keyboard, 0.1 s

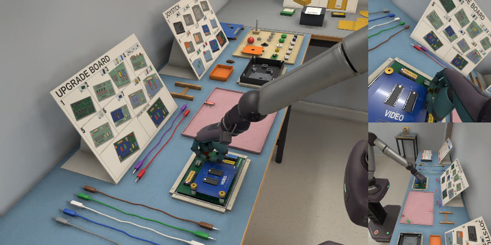R 51 665 758, 1 100 0, -87 1 49, 3, tips 17 34 105, 18 59 108, 6 45 62, -10 43 56, -22 42 50. Base. Camera 693, -2 57 82, 100 3 0

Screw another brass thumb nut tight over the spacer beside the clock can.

> e10 x3
